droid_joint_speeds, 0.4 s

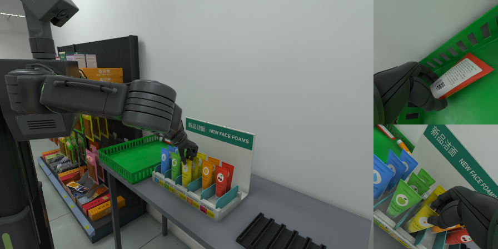R joints 89 42 -115 113 39 -43 68, 508 -88 159, 4 2 -100, 87 49 4, 6, tips 12 29 105, 21 48 105, 5 48 105, -9 36 47, -18 35 43. L joints 46 49 -63 55 34 -55 68, 565 508 24, -11 4 -99, -66 -75 4, 36, tips 12 -14 105, 20 -64 105, 5 -64 105, -9 -33 55, -18 -33 50. Torso joints 828. Base. Camera 253 -796 535, 32 90 -28, 94 -33 1

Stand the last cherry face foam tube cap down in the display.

[0.00, 0.01, 0.00, 0.01, -0.01, 0.00, 0.01, 0.83, 0.000, -0.008, 0.001, 0.001, 0.011, 0.000, 0.000, 0.007, 0.000, 0.000, 0.000, 0.000, 0.000, 0.000, 0.000, 0.00, 0.00, 0.00, 0.00, 0.00, 0.00, 0.00, 0.74, 0.002, -0.011, -0.002, 0.000, 0.003, -0.001, 0.001, 0.005, -0.001, 0.000, 0.000, 0.000, 0.000, 0.000, 0.000, 0.000, 0.000, 0.000, 0.000]
